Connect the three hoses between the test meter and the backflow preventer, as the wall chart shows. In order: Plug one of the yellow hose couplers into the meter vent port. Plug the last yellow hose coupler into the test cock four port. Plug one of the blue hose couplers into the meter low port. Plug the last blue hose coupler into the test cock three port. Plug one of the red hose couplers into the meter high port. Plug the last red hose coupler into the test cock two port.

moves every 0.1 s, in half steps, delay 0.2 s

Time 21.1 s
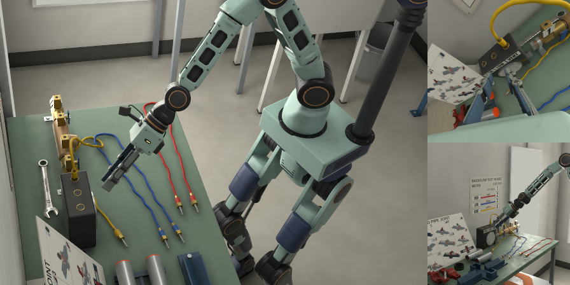C546 R479820515448572454495552586034e561709591

R534528458464524454500
R534532463467524455500
R532538476471524453500
R530544491472524452500
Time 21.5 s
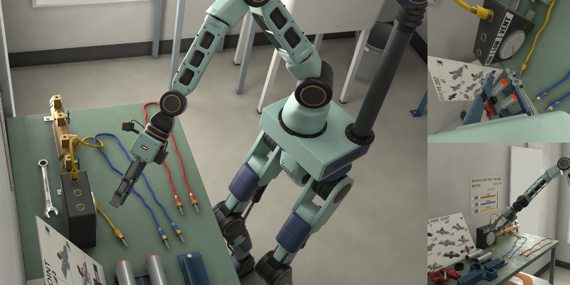C546 R486826506462573443530568567034e552716597

R524550511475524449500
R516552529480524448500
R501546540484522447500
R487534542488524446500
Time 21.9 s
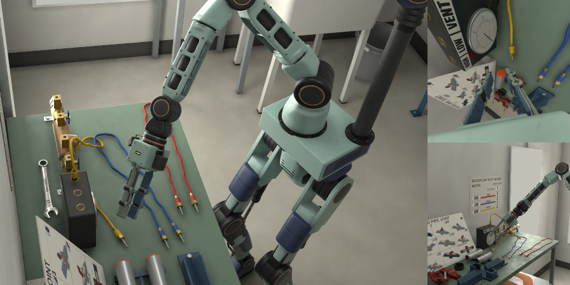C546 R492836507478573435566560545034e545725603

R473514527493524444500
R467496508495524447500
R465490497499522449500
R469492493502520455500
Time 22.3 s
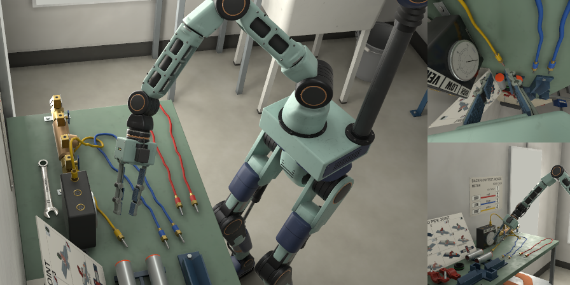C546 R487839513496573432591530527034e542727594

R480508493502516463500
R494524497501514472500
R500522500502508485500
hold
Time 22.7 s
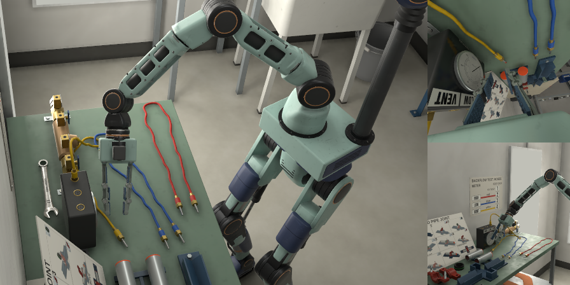C546 R482841512509573432599502515034e537734586

hold
hold
R500524492500498500500
R504550483500496500500
